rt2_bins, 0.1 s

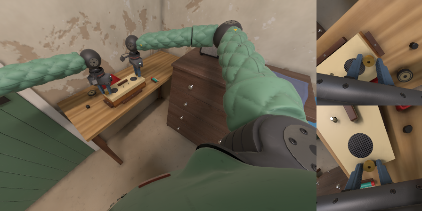R 821 -238 98, 0 0 -100, 98 19 0, 33. L 722 7 98, 0 0 -100, 46 89 0, 33. Base. Head -28 49. Camera 133 -39 544, 57 -31 -76, -48 -88 0

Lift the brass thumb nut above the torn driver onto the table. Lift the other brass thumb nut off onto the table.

0 128 129 128 128 128 86 178 128 128 128 128 128 87 178 128 128 128 128 128
